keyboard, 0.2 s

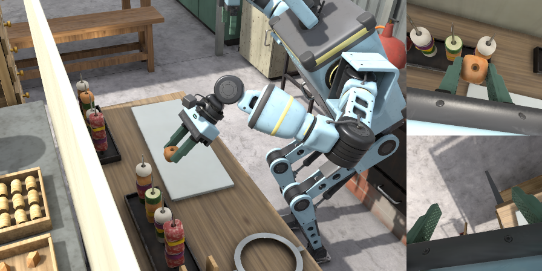R 108 612 1542, 0 100 0, 20 0 -98, 110. L -61 658 825, -65 71 -28, -40 -1 92, 36. Base. Camera 848, 1 59 81, 100 -2 0

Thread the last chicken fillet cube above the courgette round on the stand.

L> a4 r16 s33 x2
